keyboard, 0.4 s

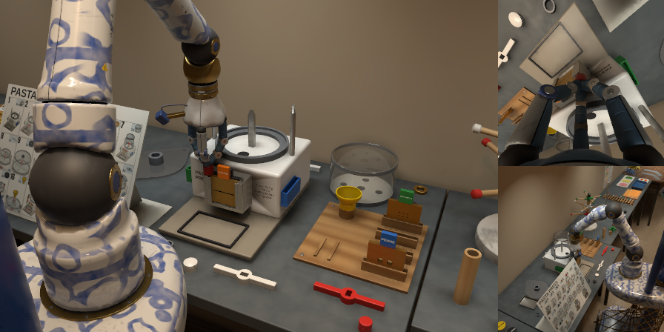R -98 500 939, -1 100 0, 12 0 99, 0, tips 0 -5 146, 5 3 146, -5 3 146. Base. Camera 654, -1 48 88, 100 2 0

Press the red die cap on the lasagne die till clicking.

> r12 z43 index 0 0 -1
